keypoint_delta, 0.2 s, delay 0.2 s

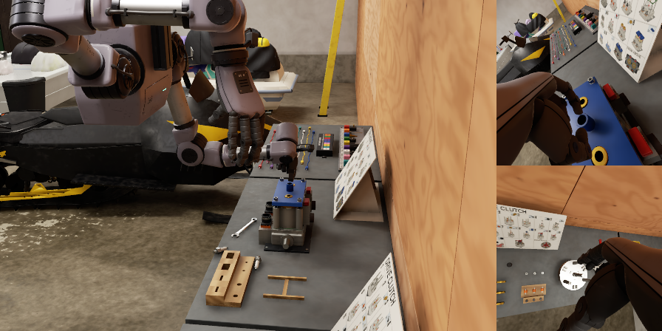R -36 302 1007, -36 89 29, 61 46 -64, 96, tips 15 -12 123, 26 105 124, 5 106 125, -16 106 122, -40 102 103. L 137 726 1890, 0 100 0, -7 0 -100, 10, tips 16 -29 109, 22 -64 110, 5 -43 74, -11 -40 66, -27 -38 59. Base. Camera 1753, -1 33 94, 100 2 0

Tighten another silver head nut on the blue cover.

R500500500500500499500500500t500500500 L518531424507499495491500503t500500500i500500500m500500499r500500500l500500500 B500500500
